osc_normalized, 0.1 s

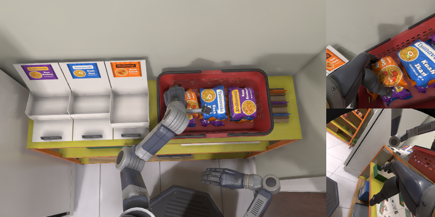R 287 -48 728, -3 50 -87, -6 86 50, 96, tips 15 -12 123, 21 106 124, 4 106 125, -13 107 122, -28 104 102. L 544 160 940, 5 -15 -99, -94 -33 0, 80, tips 17 11 123, 21 -85 125, 4 -84 125, -13 -83 121, -27 -85 109. Base. Camera 207 163 2061, 26 5 -96, 21 -98 0

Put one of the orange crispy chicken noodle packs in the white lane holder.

[0.000, 0.000, 0.000, 0.000, 0.000, 0.000, -1.00, 0.000, 0.000, 0.000, 0.000, 0.000, 0.000, 0.000, 0.000, 0.000, 0.000, 0.000, 0.000, 0.000, 0.000, 0.000, 0.000, 0.000, 0.000, 0.000, 0.000, 0.000, -0.25, 0.004, 0.021, -0.006, 0.000, -0.013, 0.000, 0.000, 0.000, 0.000, 0.000, 0.000, 0.000, 0.001, 0.007, 0.004, 0.000, 0.000, 0.000]
